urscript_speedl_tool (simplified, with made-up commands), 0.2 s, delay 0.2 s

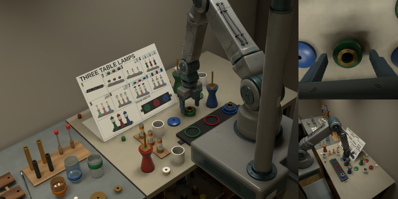R 105 1084 1463, -1 100 0, 79 1 62, 76. Base. Camera 1899, -4 57 82, 100 7 0

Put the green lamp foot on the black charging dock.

speedl(in_tool([-0.001, -0.001, 0.003, 0.00, 0.00, 0.00]), a=5)
rq_move(78)
set_base([0.000, 0.000, 0.00])
